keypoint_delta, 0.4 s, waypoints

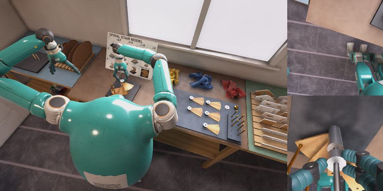R -157 862 745, 1 96 -28, 100 -1 0, 18, tips 0 -18 145, 12 17 146, -12 17 147. L -457 666 640, 0 100 0, 100 0 -6, 126, tips 0 75 145, 12 -74 147, -12 -74 147. Base. Camera 992, 0 82 58, 100 0 0

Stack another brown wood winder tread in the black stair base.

R500514501515500502485500502t500511496i500491497m500491497 L501500500 B500500500
